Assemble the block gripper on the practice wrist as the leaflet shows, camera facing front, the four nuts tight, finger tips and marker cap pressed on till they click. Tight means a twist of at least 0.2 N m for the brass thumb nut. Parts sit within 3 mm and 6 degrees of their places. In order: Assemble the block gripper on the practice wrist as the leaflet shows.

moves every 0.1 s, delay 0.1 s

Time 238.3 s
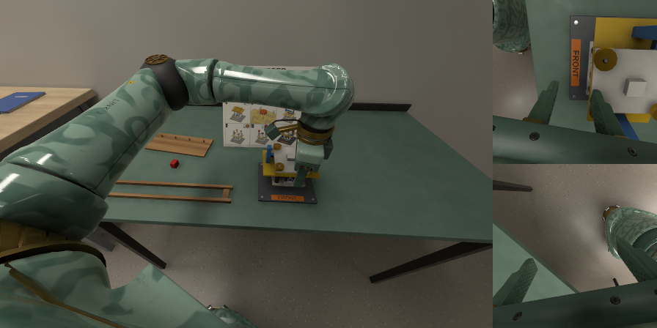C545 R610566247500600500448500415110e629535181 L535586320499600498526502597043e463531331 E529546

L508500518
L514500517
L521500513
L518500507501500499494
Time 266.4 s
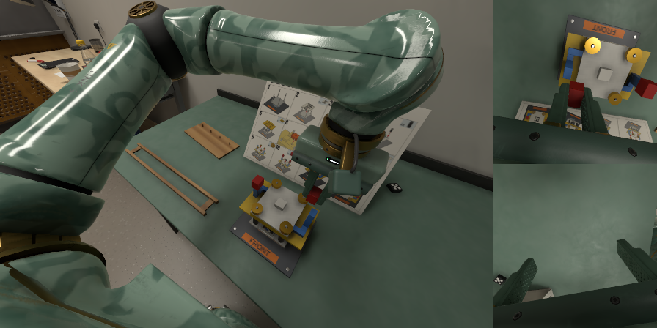C545 R610567247500600500448500415110e628535180 L534571292498600500420498560017e470515325 E529546

Le499502501
L500499500
hold
L499501499
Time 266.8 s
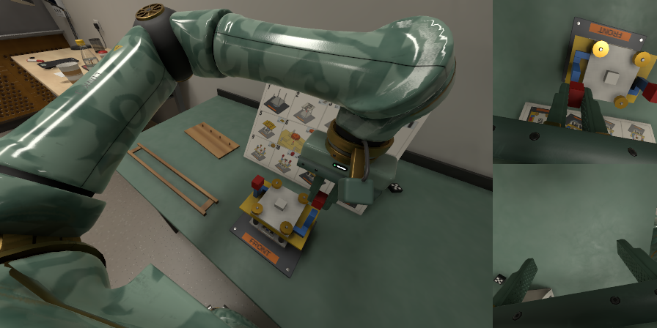C545 R610566247500600500448500415110e629535180 L535571291499600499420500560017e471515324 E529546

L496505494
L494508490
L495507492
L498505497
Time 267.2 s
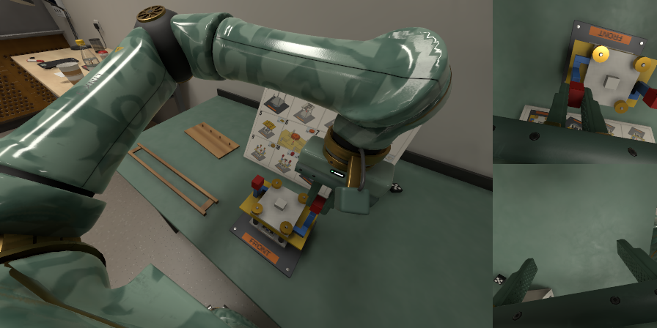C545 R610566247500600500448500415110e629535180 L534573288499600500420500560017e471516325 E529546

L499505499
L500505499
L500506499
L500508500
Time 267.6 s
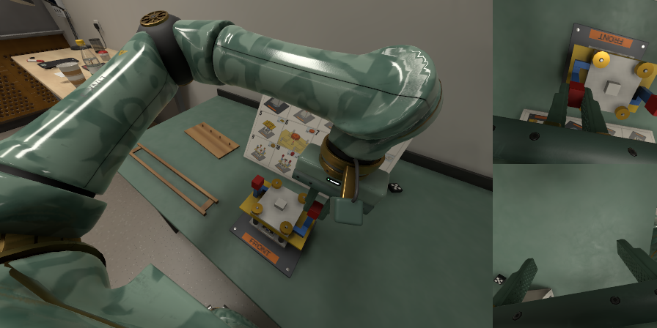C545 R610566247500600500448500415110e629535180 L534576288499600499420500560018e472517325 E529546

L499509500
L499508500
L499507500
L500506499
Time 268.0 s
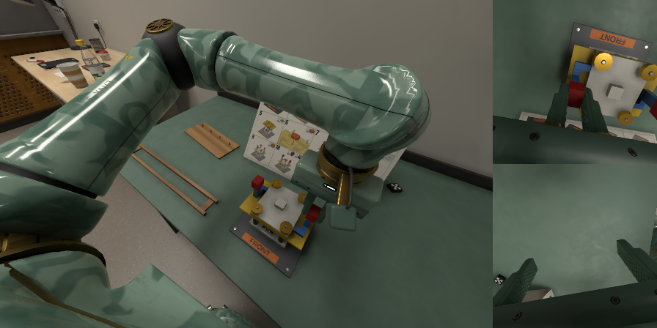C545 R610566247500600500448500415110e629535180 L534579288499600500420499560018e472520326 E529546

L500505499
L500507500
L499508500
hold
